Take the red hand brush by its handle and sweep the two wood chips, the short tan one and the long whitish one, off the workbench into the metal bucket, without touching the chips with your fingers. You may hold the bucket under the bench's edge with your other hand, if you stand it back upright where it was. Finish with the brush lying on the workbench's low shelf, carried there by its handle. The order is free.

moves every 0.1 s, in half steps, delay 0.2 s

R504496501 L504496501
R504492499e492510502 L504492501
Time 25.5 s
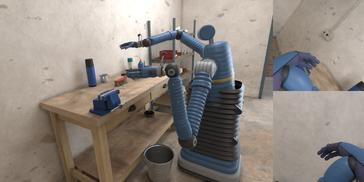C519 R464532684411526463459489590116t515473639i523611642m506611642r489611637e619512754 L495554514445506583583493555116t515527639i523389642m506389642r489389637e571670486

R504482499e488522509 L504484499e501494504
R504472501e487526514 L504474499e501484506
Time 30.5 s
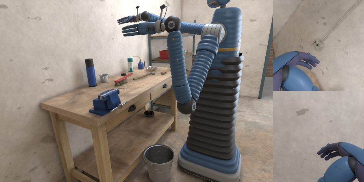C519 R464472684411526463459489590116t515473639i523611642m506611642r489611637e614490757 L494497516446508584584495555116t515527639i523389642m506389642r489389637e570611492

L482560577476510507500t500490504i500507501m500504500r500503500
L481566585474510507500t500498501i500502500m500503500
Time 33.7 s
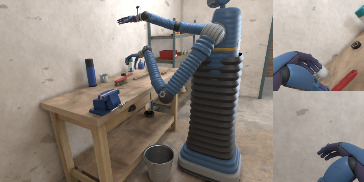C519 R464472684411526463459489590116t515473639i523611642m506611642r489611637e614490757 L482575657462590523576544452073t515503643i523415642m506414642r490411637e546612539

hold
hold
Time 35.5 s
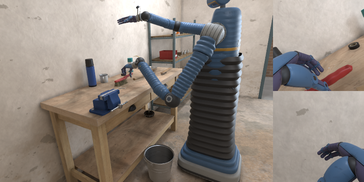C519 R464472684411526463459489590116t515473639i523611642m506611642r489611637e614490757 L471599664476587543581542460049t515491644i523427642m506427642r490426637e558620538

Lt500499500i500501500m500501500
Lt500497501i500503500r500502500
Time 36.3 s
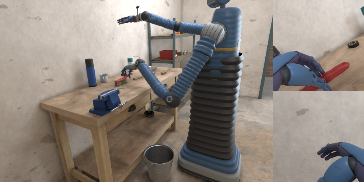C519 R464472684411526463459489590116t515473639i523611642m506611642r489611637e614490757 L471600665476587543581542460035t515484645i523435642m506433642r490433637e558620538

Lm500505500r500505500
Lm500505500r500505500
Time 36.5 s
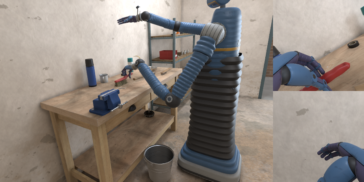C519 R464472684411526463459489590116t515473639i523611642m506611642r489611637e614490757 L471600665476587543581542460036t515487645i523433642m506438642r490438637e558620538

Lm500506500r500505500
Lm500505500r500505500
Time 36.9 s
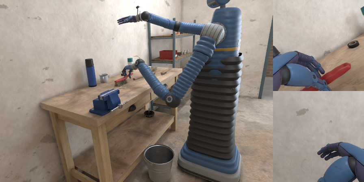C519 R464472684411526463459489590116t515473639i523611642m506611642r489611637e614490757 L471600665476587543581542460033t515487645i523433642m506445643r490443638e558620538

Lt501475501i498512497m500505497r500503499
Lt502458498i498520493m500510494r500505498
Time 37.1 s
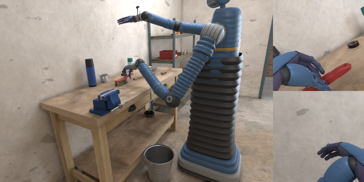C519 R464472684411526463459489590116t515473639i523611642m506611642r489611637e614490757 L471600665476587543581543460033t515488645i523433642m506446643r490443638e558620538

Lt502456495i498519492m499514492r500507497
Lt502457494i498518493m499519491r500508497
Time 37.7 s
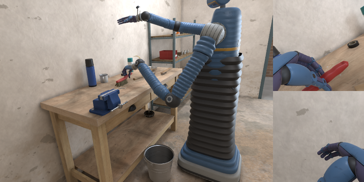C519 R464472684411526463459489590116t515473639i523611642m506611642r489611637e614490757 L471600665476587543581542460020t516478646i522442640m506445643r489444637e558620538

L504448498485498511500
L497442488483492511500
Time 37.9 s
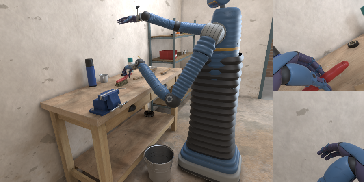C519 R464472684411526463459489590116t515473639i523611642m506611642r489611637e614490757 L471600665475587542581542460020t516478646i522442640m506445643r489444637e557620538

L490450472484486509500t499458493r501507497
L479468447488478507500
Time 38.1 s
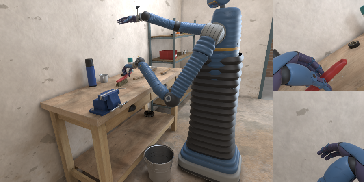C519 R464472684411526463459489590116t515473639i523611642m506611642r489611637e614490757 L470594664471588537580544458019t517478646i522442640m506445643r489445637e554618540

L470482426494470504500e501500486
L465492412498464502500e511504481
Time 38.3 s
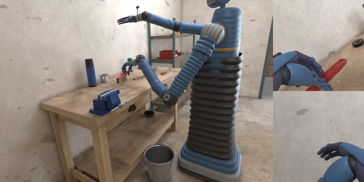C519 R464472684411526463459489590116t515473639i523611642m506611642r489611637e614490757 L467590658466589530582544463020t517479646i522442640m506445643r490445637e553617540

L461494408498462500500e513506485
L459496406498460500500e511506489
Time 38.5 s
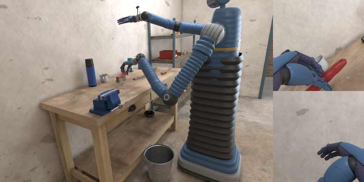C519 R464472684411526463459489590116t515473639i523611642m506611642r489611637e614490757 L463590649462589525586544473020t517479646i522442640m506445643r490445637e554618537

L459496406498460500500t498458494i498516494e510506491
L459494406498460500500e508504494
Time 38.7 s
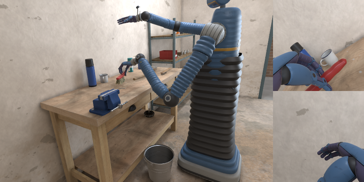C519 R464472684411526463459489590116t515473639i523611642m506611642r489611637e614490757 L460590641460589521588544482020t517479646i522442640m506445643r490445637e556618535

L459494406496460500500e504500496
L459496406496460502500e500498496
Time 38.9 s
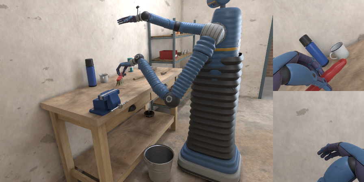C519 R464472684411526463459489590116t515473639i523611642m506611642r489611637e614490757 L454590629457589514590544498020t517478646i522442640m506445643r490445637e557619534

L459496406498460502500e496498498
L459496406498460500500t497458494e492496500
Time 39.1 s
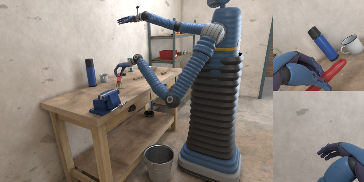C519 R464472684411526463459489590116t515473639i523611642m506611642r489611637e614490757 L450589621456589509590544508020t517478646i522442640m506445643r490445637e557619533

L457494404498458500500e488494503
L457494404498458500500e486490503
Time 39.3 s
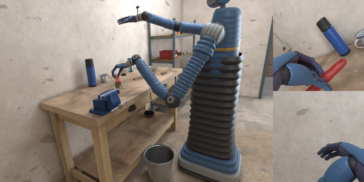C519 R464473684411526463459489590116t515473639i523611642m506611642r489611637e614490757 L446590611455589503587544521020t517478646i522442640m506445643r490445637e557619533

L457494406498460500500e482488503
L457494406496460500500e478486505
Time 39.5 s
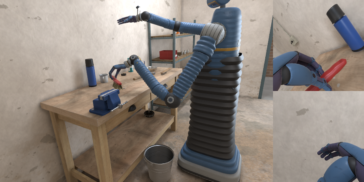C519 R464472684411526463459489590116t515473639i523611642m506611642r489611637e614490757 L440590598455589495582544536019t516478646i522442640m506445643r490445638e556618533

L457496406496460500500e476486505
L455494404498460500500t496459493i498515494r500507497e472482506
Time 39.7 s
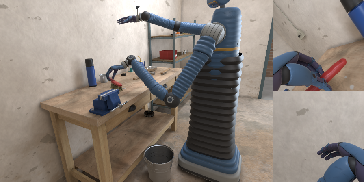C519 R464472684411526463459489590116t515473639i523611642m506611642r489611637e614490757 L435589588456589488576544547019t516478646i522442640m506445643r490445638e555617533

L455494406498460498500e470478506
L457494408498460498500e468476506
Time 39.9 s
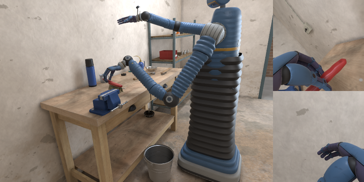C519 R464472684411526463459489590116t515473639i523611642m506611642r489611637e614490757 L432590580458589483571544555019t516478646i522442640m506445643r490445638e552616533

L459494414498464500500
L468494432498472500500
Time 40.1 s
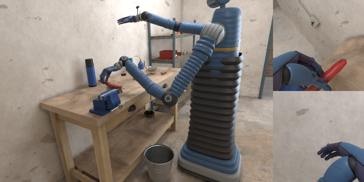C519 R464472684411526463459489590116t515473639i523611642m506611642r489611637e614490757 L427590570461589478562543565020t515479646i522442640m506445643r490444638e549613533

L482494455498480500500
L493492478
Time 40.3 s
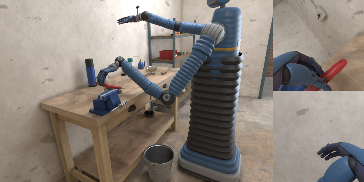C519 R464472684411526463459489590116t515473639i523611642m506611642r489611637e614490757 L423590561464589473554544572020t514479646i522442640m506445643r490444638e547611534

L500492494
L502494500498500498500
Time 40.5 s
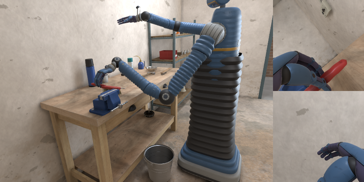C519 R464472684411526463459489590116t515473639i523611642m506611642r489611637e614490757 L421589557465589471549544575020t514479645i522442640m506445643r489444638e546611534

hold
hold
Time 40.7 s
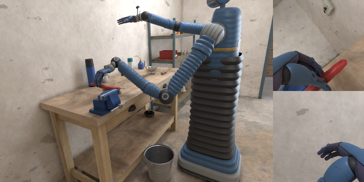C519 R464472684411526463459489590116t515473639i523611642m506611642r489611637e614490757 L421589556465589471549544575020t514479645i522442640m506445643r489444638e546611534

L500516494504506502500
L497534488508510504500
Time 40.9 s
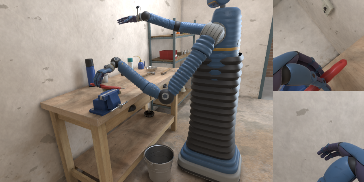C519 R464472684411526463459489590116t515473639i523611642m506611642r489611637e614490757 L421589556466589470549544575020t514479645i522442640m506445643r489444638e546610534

L501544490506508504500e527518483
L508536502502504502500e520514491
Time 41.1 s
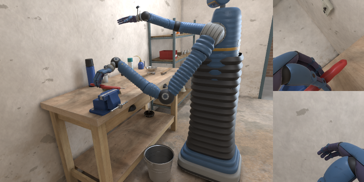C519 R464472684411526463459489590116t515473639i523611642m506611642r489611637e614490757 L420592555464589473550543575020t514479645i522442640m506445643r489444638e549612532

L521522521i499514495r501509496e516514503
L534506540500504500500e515514513
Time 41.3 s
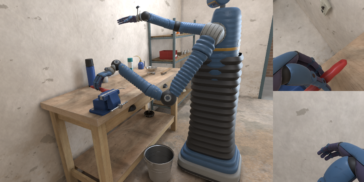C519 R464472684411526463459489590116t515473639i523611642m506611642r489611637e614490757 L420597555462589476552542575020t514479645i522442640m506445643r489443638e551614531

L549496557500506498500e519516519
L560494569500506498500e521518525
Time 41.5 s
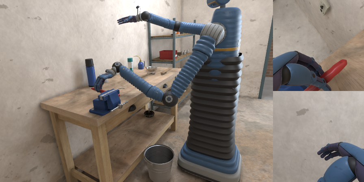C519 R464472684411526463459489590116t515473639i523611642m506611642r489611637e614490757 L423600559461589477553542574020t514479645i522442641m506445643r490443638e553616532

L566494579498506498500e524520531
L568496578498506498500e524520531
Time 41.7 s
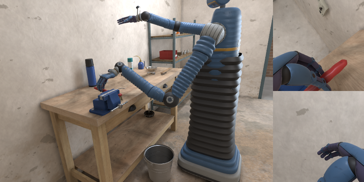C519 R464472684411526463459489590116t515473639i523611642m506611642r489611637e614490757 L427600564461589478554542573020t514479645i522442641m506445643r490443638e556618534

L568496578500506498500e522518531
L566496579500506498500e522518533
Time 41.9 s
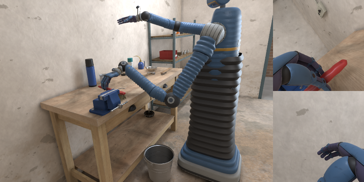C519 R464472684411526463459489590116t515473639i523611642m506611642r489611637e614490757 L434600572461589478556542572020t514479645i522442641m506445643r490443638e559620537

L566494581500506498500e522516535
L568494578500506498500e522516537
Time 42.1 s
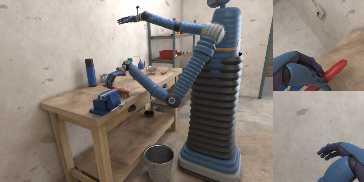C519 R464472684411526463459489590116t515473639i523611642m506611642r489611637e614490757 L441600580460589479557542571020t514479645i522442641m506445643r490443638e561622540

L568494578498506498500e535524558
L566496579498506498500t499459494m499519490e548530576
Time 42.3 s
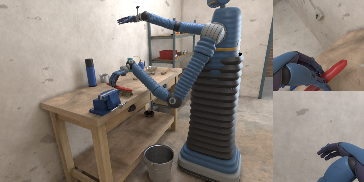C519 R464472684411526463459489590116t515473639i523611642m506611642r489611637e614490757 L449600591460589481559542569020t514479645i522442641m506445643r490443638e564624543

L566496581500508498500e542524566
L564496575500506500500e528514545
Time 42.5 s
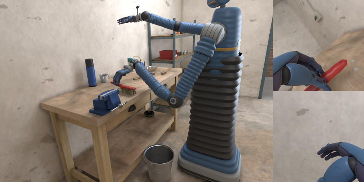C519 R464473684411526463459489590116t515473639i523611642m506611642r489611637e614490757 L456600599459589481561542567020t514479645i522442641m505445643r490443638e569627551

L551496559498504500500
L536494542498504498500
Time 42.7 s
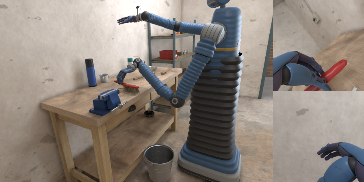C519 R464472684411526463459489590116t515473639i523611642m506611642r489611637e614490757 L461600605459590483562541566020t514479645i522442641m504445643r490444638e572629556

L519482521
L506470504500502498500
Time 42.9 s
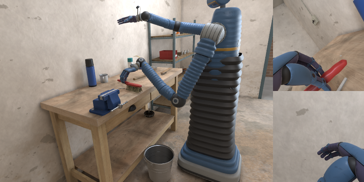C519 R464472684411526463459489590116t515473639i523611642m506611642r489611637e614490757 L466600611458589483563542565020t514479645i522442641m504445643r490444638e574629558

L494454496500504498500
L488448499500506498500
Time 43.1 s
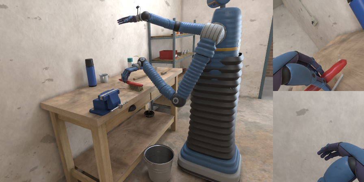C519 R464472684411526463459489590116t515473639i523611642m506611642r489611637e614490757 L467598613459589483564542565020t514479645i522442641m504445643r490444638e573629559

L479456515500516500500e468484502
L472474532498526500500e472486494
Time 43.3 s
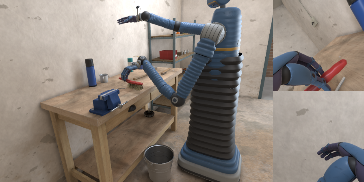C519 R464472684411526463459489590116t515473639i523611642m506611642r489611637e614490757 L466594612459590484565542564020t514479645i522442641m504445643r490444638e570627561

L466488544498534500500e475488491
L463492552498538498500e476488493
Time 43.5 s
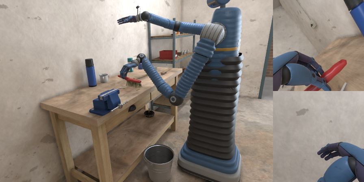C519 R464472684411526463459489590116t515473639i523611642m506611642r489611637e614490757 L463590615457589487569542559020t514479645i522442641m504445643r490444638e567626560

L463494556500540498500e473488491
L461494556500540500500e473486489
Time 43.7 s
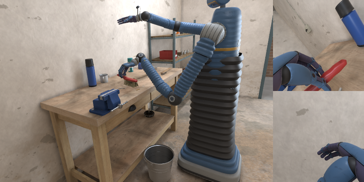C519 R464472684411526463459489590116t515473639i523611642m506611642r489611637e614490757 L459590620456590492576542550020t514479645i522442641m504445643r490444638e565625559

L461496554500540500500e471484488
L461492554500540500500e469482490
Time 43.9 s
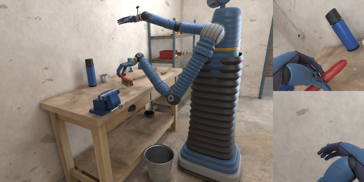C519 R464472684411526463459489590116t515473639i523611642m506611642r489611637e614490757 L455590626456590498583541538020t514479645i522442641m504445643r490444638e562623558

L461492556500540500500e467480490
L461494556498540500500e463478488
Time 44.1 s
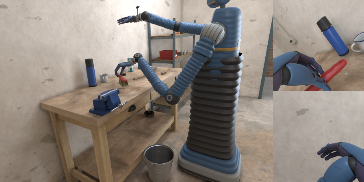C519 R464472684411526463459489590116t515473639i523611642m506611642r489611637e614490757 L451589632456590504587541526020t514479645i522442641m504445643r490444638e559621557

L461494556498540500500e461474488
L461494554500538500500e459474490
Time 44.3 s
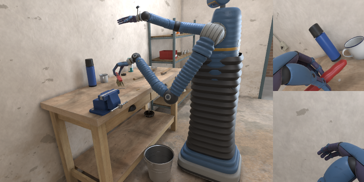C519 R464472684411526463459489590116t515473639i523611642m506611642r489611637e614490757 L446589638457590510590541514020t514479645i522442641m504445643r490444638e555619556

L466494546500534500500
L476494535500526500500
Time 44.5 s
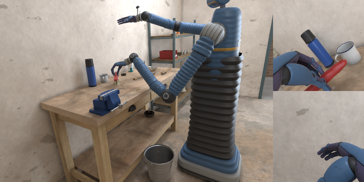C519 R464472684411526463459489590116t515473639i523611642m506611642r489611637e614490757 L442590644459590515591541501020t514479645i522442641m504445643r490444638e551616555

L487494521500516500500
hold
